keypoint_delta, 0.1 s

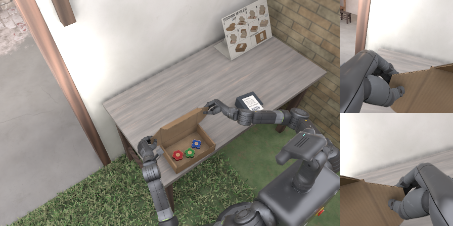R 150 1191 863, -84 54 -1, -16 -22 96, 0, tips 15 39 124, 20 53 126, 5 53 125, -13 53 122, -27 49 110. L -120 1192 691, 37 54 75, 81 21 -55, 0, tips 15 -39 124, 21 -53 125, 4 -52 126, -13 -53 122, -28 -49 109. Base. Camera 2153, -3 81 58, 100 3 0

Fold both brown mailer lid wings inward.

R502505472495492539502492540t501514494i500493497m500497499r501497499l500501500 L523504487469495521466494515t501487495i499506498m500505497r500503499l500499500 B500500500
